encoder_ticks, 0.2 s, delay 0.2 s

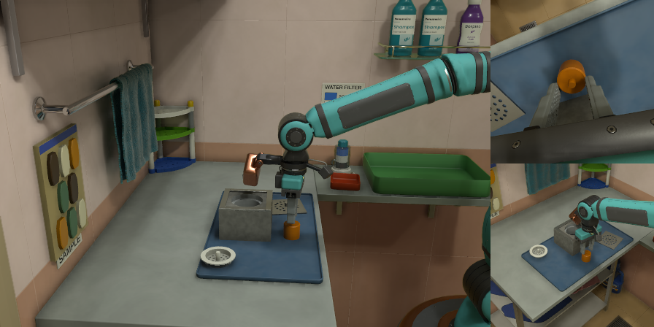R joints -1 -2 114 0 68 8, 615 11 67, 0 0 -100, 13 99 0, 36. Camera 642 1144 607, 8 -94 -33, -100 -8 0
2036,2026,3344,2050,2819,2143,36

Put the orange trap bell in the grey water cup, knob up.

2036,2029,3354,2050,2806,2143,36
